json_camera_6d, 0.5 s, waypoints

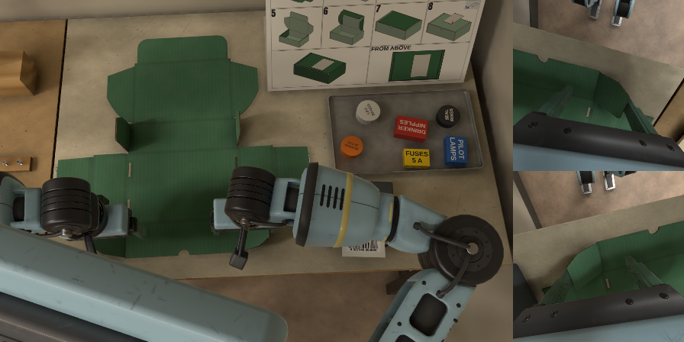R -22 106 954, -7 33 94, -100 3 -8, 93. L -264 119 953, 9 32 94, -99 8 6, 91. Base. Camera 978, -1 -33 -94
{"right": {"position": [-0.022, 0.106, 0.954], "rotation": [0.057, 0.942, -0.331, -0.996, 0.031, -0.082], "gripper": 0.093}, "left": {"position": [-0.264, 0.119, 0.953], "rotation": [0.058, 0.942, -0.330, -0.995, 0.083, 0.063], "gripper": 0.091}, "base": [0.000, 0.000, 0.000]}

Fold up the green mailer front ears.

{"right": {"position": [-0.048, 0.098, 0.926], "rotation": [0.057, 0.941, -0.333, -0.923, -0.077, -0.377], "gripper": 0.040}, "left": {"position": [-0.239, 0.108, 0.925], "rotation": [0.062, 0.945, -0.321, -0.914, 0.183, 0.361], "gripper": 0.040}, "base": [0.000, 0.000, 0.000]}
